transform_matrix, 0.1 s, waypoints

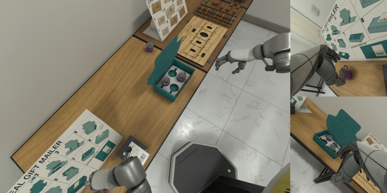R 488 -300 933, 0 0 -100, 87 49 0, 66, tips 12 10 134, 25 92 136, 6 92 136, -11 43 71. L 406 499 866, -15 31 -94, -49 -85 -20, 65, tips 12 -11 134, 25 -92 136, 7 -92 135, -11 -44 71. Base. Camera 368 272 1548, 36 -20 -91, -56 -83 -4
right matrix: -0.493 0.870 0.002 0.488 0.870 0.493 -0.001 -0.300 -0.002 0.002 -1.000 0.933; gripper: 0.066; thumb: 0.012 0.010 0.134; index: 0.025 0.092 0.136; middle: 0.006 0.092 0.136; ring: -0.011 0.043 0.071
left matrix: 0.861 -0.486 -0.152 0.406 -0.426 -0.851 0.308 0.499 -0.279 -0.200 -0.939 0.866; gripper: 0.065; thumb: 0.012 -0.011 0.134; index: 0.025 -0.092 0.136; middle: 0.007 -0.092 0.135; ring: -0.011 -0.044 0.071
base: 0.000 0.000 0.000

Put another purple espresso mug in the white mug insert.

right matrix: -0.493 0.870 0.005 0.488 0.870 0.493 0.001 -0.300 -0.002 0.004 -1.000 0.933; thumb: 0.012 0.009 0.134; middle: 0.007 0.091 0.136
left matrix: 0.896 -0.401 -0.191 0.387 -0.325 -0.885 0.335 0.544 -0.304 -0.238 -0.923 0.864; thumb: 0.012 -0.010 0.134
base: 0.000 0.000 0.001
